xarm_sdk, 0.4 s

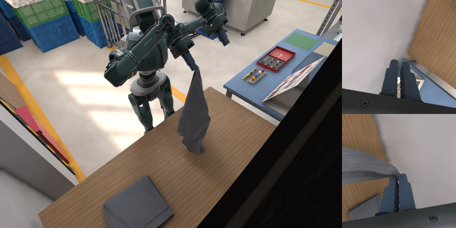R 508 -135 1428, 73 -2 -68, 68 -7 73, 4. L 501 122 1425, 75 0 -66, -66 -2 -75, 6. Base. Camera 937 -690 1945, -47 44 -76, 72 69 -5
right.set_servo_cartesian([508.4, -134.9, 1427.6, 133.0, -2.2, 86.8])
right.set_gripper_position(28)
left.set_servo_cartesian([500.8, 122.2, 1424.9, -131.2, -1.2, -89.3])
left.set_gripper_position(50)
base.move(0.0, 0.0, 0.0)

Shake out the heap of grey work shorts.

right.set_servo_cartesian([516.1, -128.7, 1437.0, 134.8, -13.0, 76.2])
right.set_gripper_position(11)
left.set_servo_cartesian([499.4, 132.6, 1400.2, -129.6, -7.8, -84.4])
left.set_gripper_position(93)
base.move(0.0, -0.1, 0.0)
